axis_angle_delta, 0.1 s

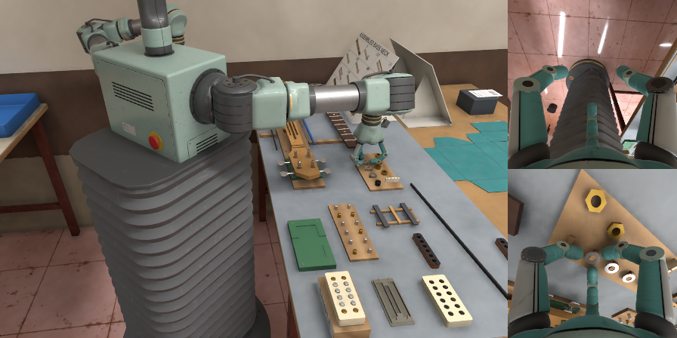R 556 -312 14, 0 0 -100, -65 -76 0, 30, tips 0 -23 133, 20 11 132, -20 12 132. L 380 372 188, 0 -1 -100, 98 -18 0, 80, tips 0 48 147, 42 -24 146, -41 -24 146. Base. Camera -516 -736 709, 64 54 -55, 64 -77 -2

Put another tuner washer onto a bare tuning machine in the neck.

right position: 0.0 0.0 0.0; gripper: 2.3; thumb: 0.0 0.5 0.0; index: -0.4 -0.2 0.0; middle: 0.4 -0.2 0.0
left gripper: 8.0; thumb: 0.0 0.0 0.0; index: 0.0 0.0 0.0; middle: 0.0 0.0 0.0
base: 0.0 0.0 0.0
